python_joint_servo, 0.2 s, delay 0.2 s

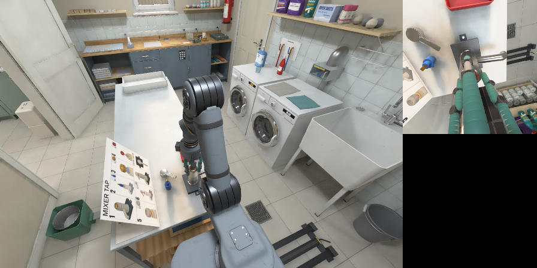R joints -2 0 21 135 -6 27 -36, 480 15 998, 1 1 -100, 50 -87 0, 54. Torso joints 858. Base. Camera 18 140 1697, 68 -26 -69, -35 -94 0
arm.servo_j([-0.030, -0.004, 0.358, 2.364, -0.108, 0.475, -0.620])
arm.gripper.move(0.054)
torso.move(0.858)
base.move(0.000, 0.000, 0.000)

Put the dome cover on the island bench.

arm.servo_j([-0.029, -0.007, 0.324, 2.365, -0.120, 0.514, -0.626])
arm.gripper.move(0.046)
